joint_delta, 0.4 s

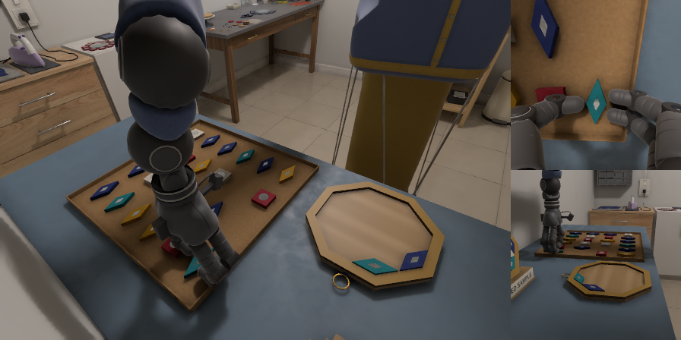R joints 104 28 -126 78 -64 17 61, 911 -265 14, -1 -1 -100, 20 98 -1, 32, tips 0 -28 159, 15 27 160, -15 27 160. Torso joints 639. Camera 1104 -26 461, -67 -38 -64, -46 89 -5

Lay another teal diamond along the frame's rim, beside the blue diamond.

R500501500502500498501493t500505499i500495500m500495500
